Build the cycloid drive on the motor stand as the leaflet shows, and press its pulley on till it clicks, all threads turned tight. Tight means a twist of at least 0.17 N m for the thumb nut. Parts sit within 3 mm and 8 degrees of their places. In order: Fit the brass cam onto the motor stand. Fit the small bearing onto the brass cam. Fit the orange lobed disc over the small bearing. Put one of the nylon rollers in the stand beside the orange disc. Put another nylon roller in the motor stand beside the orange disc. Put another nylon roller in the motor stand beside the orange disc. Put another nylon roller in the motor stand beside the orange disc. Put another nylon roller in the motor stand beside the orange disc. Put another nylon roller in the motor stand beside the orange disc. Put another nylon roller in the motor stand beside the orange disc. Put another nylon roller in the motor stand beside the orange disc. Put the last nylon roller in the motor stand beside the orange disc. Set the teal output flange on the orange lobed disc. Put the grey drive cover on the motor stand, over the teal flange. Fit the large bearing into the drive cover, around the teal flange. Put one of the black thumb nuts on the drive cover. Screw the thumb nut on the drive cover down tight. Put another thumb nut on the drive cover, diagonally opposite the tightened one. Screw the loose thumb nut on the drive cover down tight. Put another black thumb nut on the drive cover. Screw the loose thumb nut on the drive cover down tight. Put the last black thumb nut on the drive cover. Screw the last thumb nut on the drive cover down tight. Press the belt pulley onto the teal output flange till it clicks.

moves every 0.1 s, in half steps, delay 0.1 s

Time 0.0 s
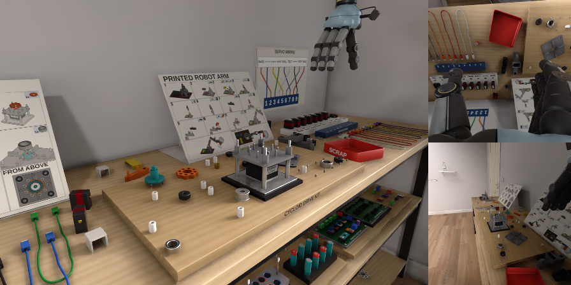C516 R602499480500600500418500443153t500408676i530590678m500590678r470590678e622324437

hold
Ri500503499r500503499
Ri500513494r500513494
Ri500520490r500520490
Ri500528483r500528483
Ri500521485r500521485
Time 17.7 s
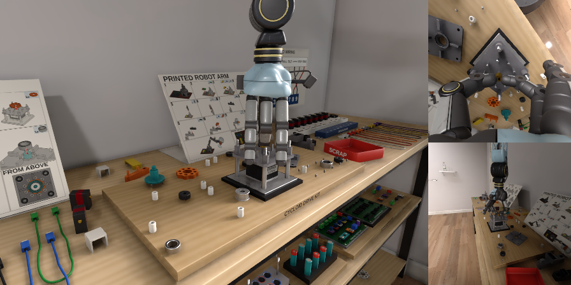C516 R526542396500600500486500401007t500482658i530597676m500513660r470597676e545359392

R501504506
hold
hold
R500504500
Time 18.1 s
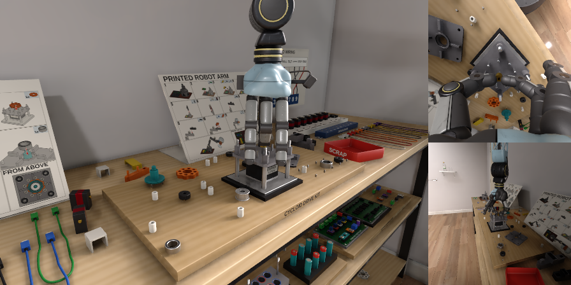C516 R526542397500600500486500401007t500482658i530597676m500512659r470597676e546359392

R499504498t500510494i500499500m500487494r500499500
R499502498
Ri500499500m500489495r500499500
hold
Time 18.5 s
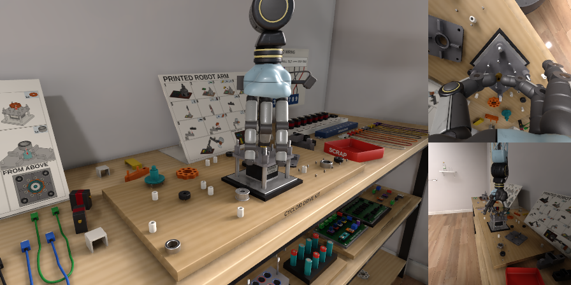C516 R526542397500600500486500401007t500482659i530596676m500512659r470596676e545359392

hold
R500504496
R501504493
R500504491
R499504494
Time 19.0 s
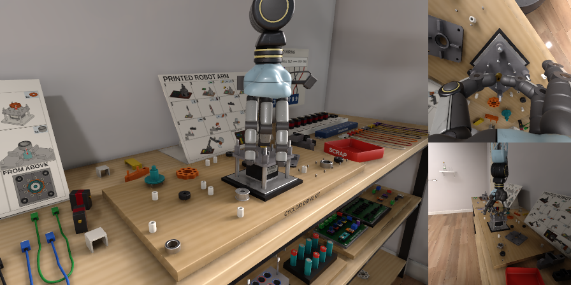C516 R526542397500600500486500401007t500481659i530595676m500511659r470595676e545359392

R499504498
R501504502t500511493i500499500m500490496r500499500
R501504502
hold
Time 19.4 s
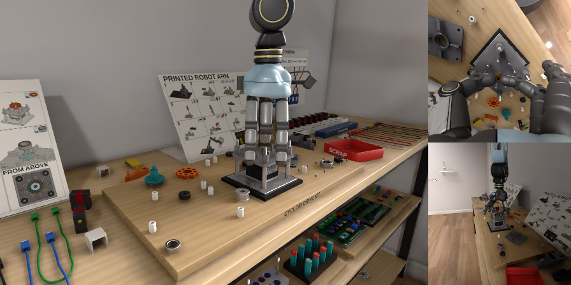C516 R526542397500600500486500401007t500481659i530594676m500511659r470594676e545359392

R500504500
R501504497
hold
hold
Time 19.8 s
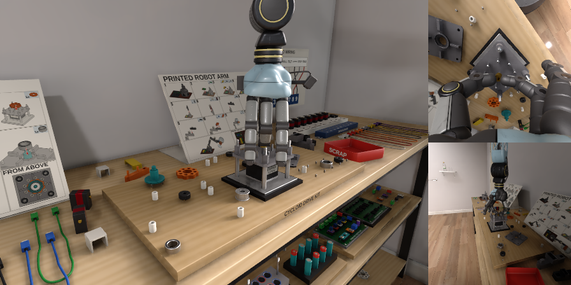C516 R526542396500600500486500401007t500482659i530594676m500512659r470594676e545359392

hold
hold
hold
R499506498
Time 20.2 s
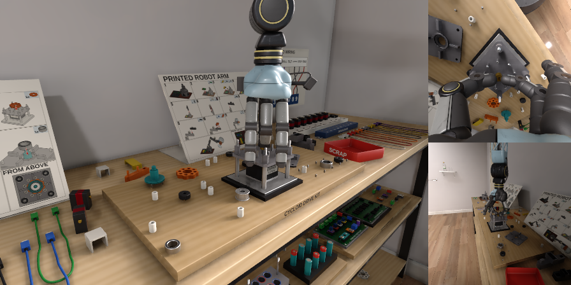C516 R526543396500600500486500401007t500483658i530594676m500513661r470594676e545360392

R499510498t500508495m500491495
Rt500507496m500492496
Rt500506496m500493497
Rm500494497
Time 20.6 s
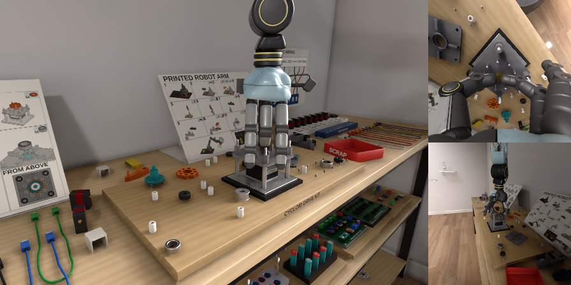C516 R526544396500600500486500401007t500482658i530594676m500512661r470594676e545361392

Rm500495498
Rt500505497
Rm500496498
Ri500501500r500501500
Rt500503498m500498499
Rt500501500i500499500m500499500r500499500
Rt500499500i500499500m500501500r500499500
Rt500499500
Rt500498500m500502500
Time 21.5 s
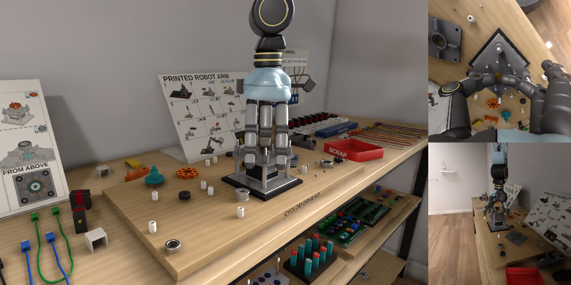C516 R526544396500600500486500401008t500482658i530594676m500512661r470594676e545361392

Rm500502500
Rt500495500i500502499m500506500r500502499
Ri500516492m500507500r500516492
Rt500498500i500520489m500505500r500520489
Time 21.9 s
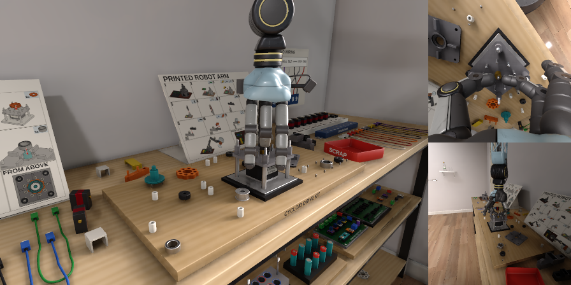C516 R526544396500600500486500401013t500479658i530594676m500515661r470594676e544361392

Rt500499500m500504500
Ri500514490m500504500r500514490
Ri500511491m500505500r500511491
Ri500509493m500505501r500509493
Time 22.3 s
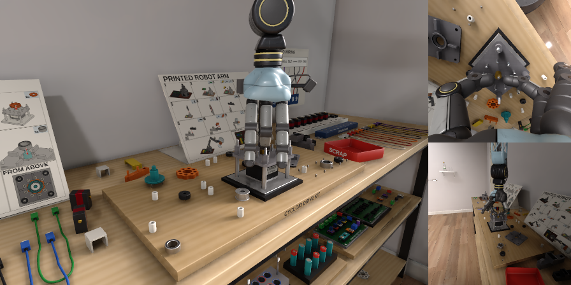C516 R526544396500600500486500401016t500479657i530615665m500518659r470615665e545361392

Ri500506496r500506496
Rt500498501m500505502
Rm500506502
hold
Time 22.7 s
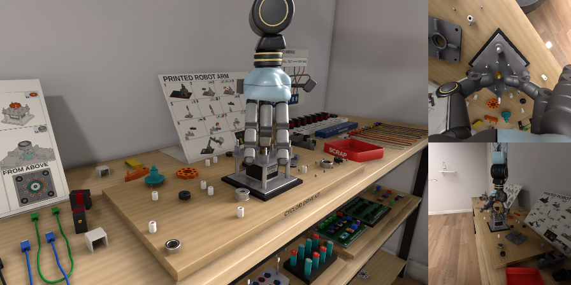C516 R526544396500600500486500401016t500479657i530625657m500518659r470625657e545361392

R500500500t500496501i500502498m500507502r500502498
R500492500t500492502m500512503
R499482498t500489502m500514503
R493476490t500489502m500513503
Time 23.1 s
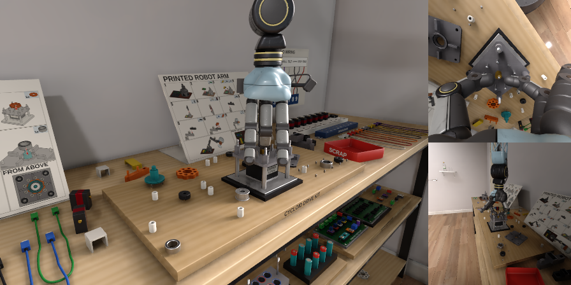C516 R526543396500600500486500401020t500477657i530623659m500520659r470623659e545360392

R486478478t500494500m500510501
R472486460t500501499m500499499
R459496443t500503499m500494498e481500442
R442504424t500503500
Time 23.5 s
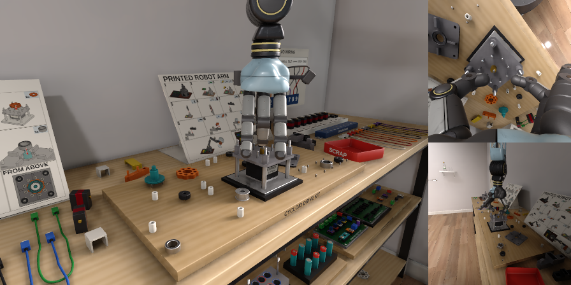C516 R523539392500600500486500401041t500469658i530623659m500533661r470623659e545357389

R434508413t500502500m500496499
R430510406m500498500
R430514406
R429516404
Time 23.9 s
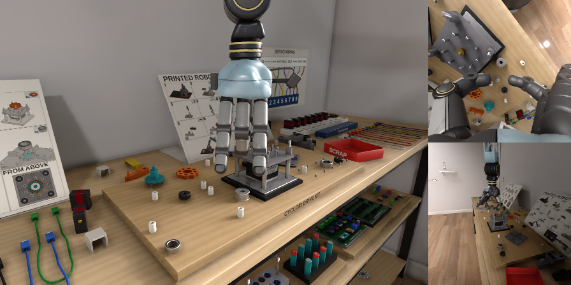C516 R511541375500600500486500401032t500472658i530623659m500526660r470623659e540360373

R429520404
R430522406
R431524407
R433524411
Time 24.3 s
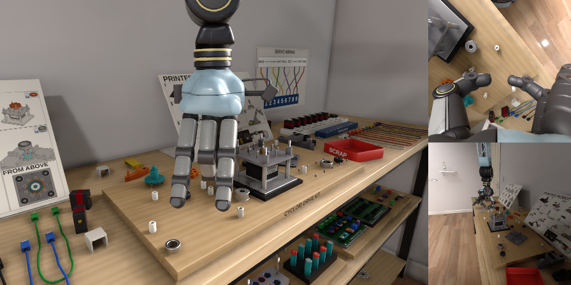C516 R496544356500600500486500401031t500472658i530623659m500526660r470623659e535366358

R439524417e486544430
R453532436e487546446
R468538456
R484536482
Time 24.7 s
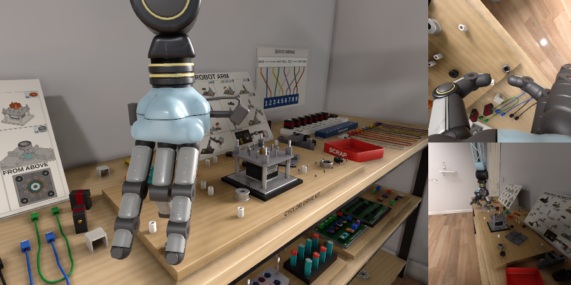C516 R484550339500600500486500401031t500472658i530623659m500526660r470623659e532376345

R495526494
R500514500
hold
hold
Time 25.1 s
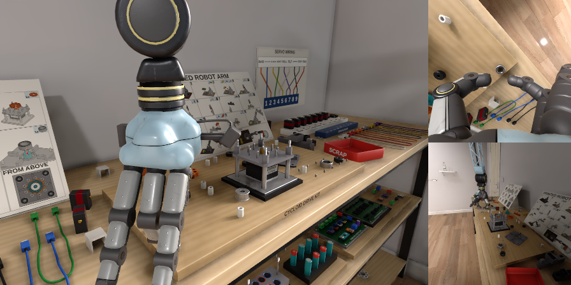C516 R481556336500600500486500401031t500472658i530623659m500526660r470623659e530382343

hold
hold
R502500499
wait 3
R501508497
R503516496
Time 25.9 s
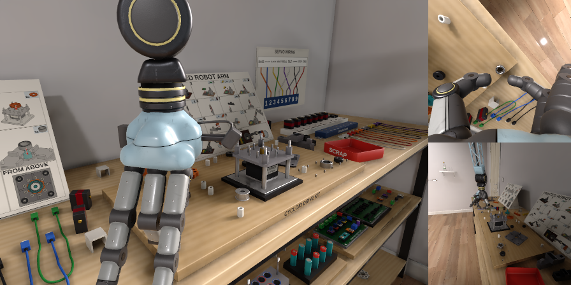C516 R482556336500600500486500401031t500472658i530623659m500526660r470623659e530382343

R502530495
R501538497
R501536497
R500524500
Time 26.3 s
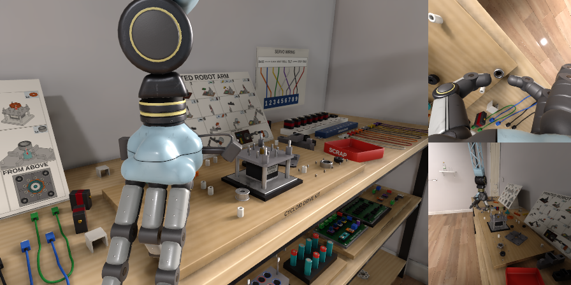C516 R482561335500600500486500401031t500472658i530623659m500526660r470623659e529387342

R502512499
hold
hold
hold
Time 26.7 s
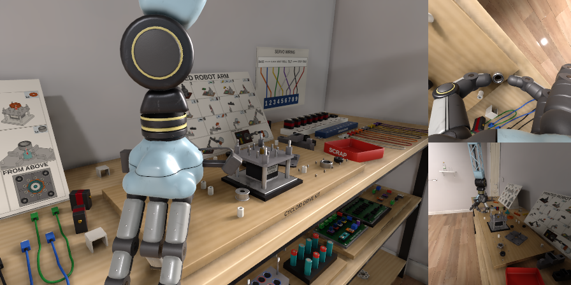C516 R482565335500600500486500401031t500472658i530623659m500526660r470623659e529390342

hold
hold
R499498503
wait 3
R501500497i500502498m500498500r500502498
Rt500504500m500495500
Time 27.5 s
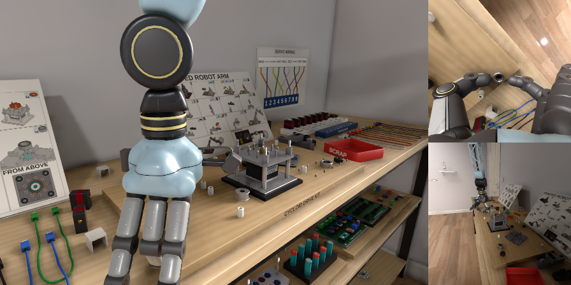C516 R482564335500600500486500401031t500472658i530623659m500526660r470623659e529390342

Rm500495500
Rt500504500m500495500
Rt500504500m500495500
Rm500495500
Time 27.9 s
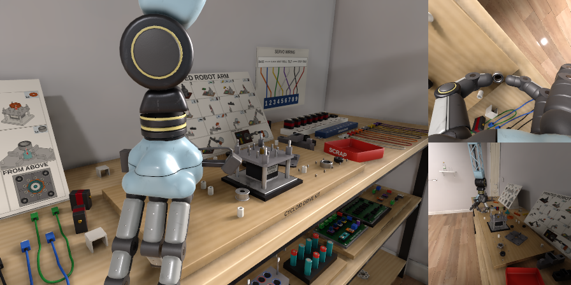C516 R482565335500600500486500401023t500475658i530622659m500521660r470622659e529390342

Rt500504500m500495500
Rt500504500m500495500
Rt500501498i500502498m500497498r500502498
Rt500502498i500499500m500495497r500500499
